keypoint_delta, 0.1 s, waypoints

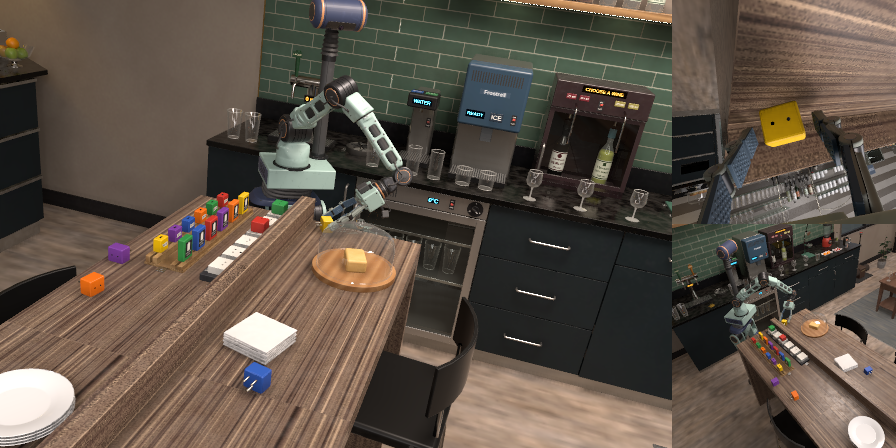R 83 805 1949, -79 58 -21, 24 -2 -97, 74. Base. Camera 842, 5 39 92, 99 -12 0

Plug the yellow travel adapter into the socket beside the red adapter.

R502501500499499501499499501 B500500500
